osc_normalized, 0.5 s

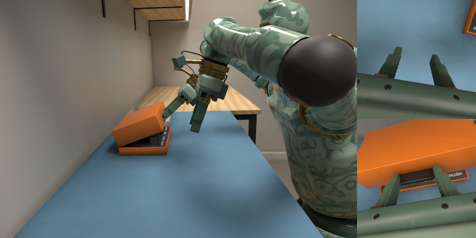R 597 -15 891, 73 5 -68, 7 -100 0, 60. L 492 236 917, 32 3 -95, 7 -100 -1, 53. Base. Camera 467 864 1087, 10 -96 -24, -99 -10 -3

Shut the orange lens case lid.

[-0.080, -0.003, -0.185, 0.002, -0.019, -0.002, 0.02, 0.000, 0.000, 0.000, 0.000, 0.000, 0.000, 0.04, 0.000, 0.000, 0.000]
